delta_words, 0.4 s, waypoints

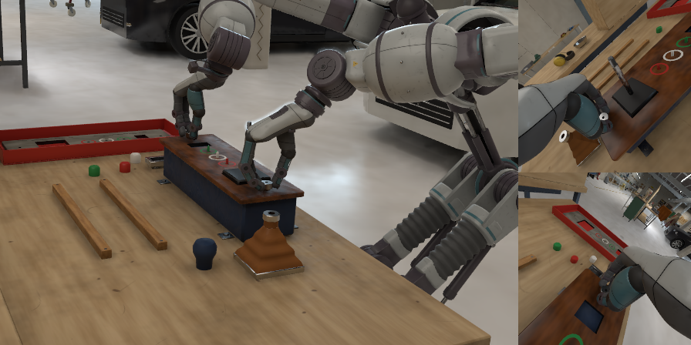R -147 483 1788, -1 100 0, -64 0 77, 15, tips 22 39 153, 30 74 155, 5 75 154. L 45 484 1436, 1 100 -1, 98 0 20, 15, tips 23 -40 153, 30 -75 154, 5 -75 154. Base. Camera 606, 2 31 95, 100 -6 0

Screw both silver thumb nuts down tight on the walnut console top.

R left 1 away 2 cw 27 close 15t502523493i499483494m501492497 L left 1 near 1 tipaway 1 cw 27 close 15t501478492i500512495m501507496 B500500500
